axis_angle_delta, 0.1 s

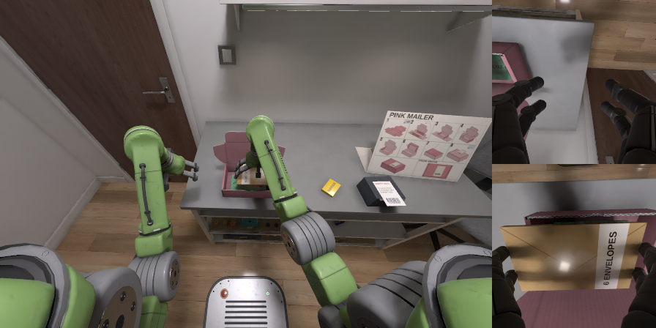R 521 -47 113, 9 -2 -100, 3 100 -1, 126, tips 18 -88 137, 18 89 137, -18 89 137, -18 -88 137. L 486 247 161, 34 0 -94, 0 100 0, 82, tips 18 49 146, 18 -49 147, -18 -49 147, -18 48 147. Base. Head 0 50. Camera 110 1 673, 64 0 -77, 0 -100 0

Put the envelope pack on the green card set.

right position: 1.4 2.9 -1.5; rotation: 0.11 0.99 -0.01 4.2; thumb: 0.0 1.3 0.6; index: 0.0 -1.8 0.8; middle: 0.0 -2.5 1.0; ring: 0.0 2.5 1.0
left position: 0.0 0.0 0.0; rotation: -0.09 0.50 -0.86 0.1; gripper: 8.3; thumb: 0.0 0.0 0.1; index: 0.0 -0.1 0.0; middle: 0.0 0.0 0.0; ring: 0.0 0.1 0.0
base: 0.0 0.0 0.0
